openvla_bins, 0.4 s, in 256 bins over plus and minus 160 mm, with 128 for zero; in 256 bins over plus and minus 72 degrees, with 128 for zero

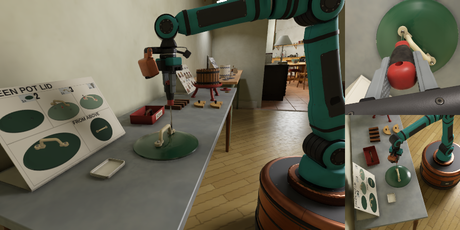R -11 -102 738, 5 96 28, 61 19 -77, 31. Camera 319, -5 -96 -28

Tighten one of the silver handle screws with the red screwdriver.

129 128 127 133 207 152 50
